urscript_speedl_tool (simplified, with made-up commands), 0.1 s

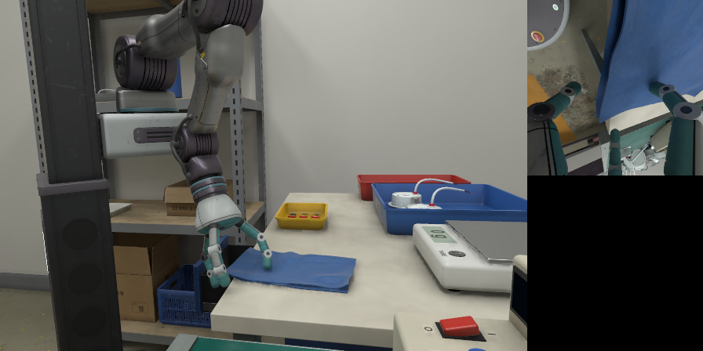R -51 231 523, 30 89 -35, 69 -46 -56, 93, tips 0 -53 123, 46 26 123, -46 26 123. Camera 987, 0 14 99, 100 3 0

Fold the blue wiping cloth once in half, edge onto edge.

speedl(in_tool([-0.003, -0.002, 0.010, 0.00, 0.00, 0.00]), a=5)
rq_move(57)
set_thumb([0.000, 0.000, 0.000])
set_index([0.000, 0.000, 0.000])
set_middle([0.000, 0.000, 0.000])
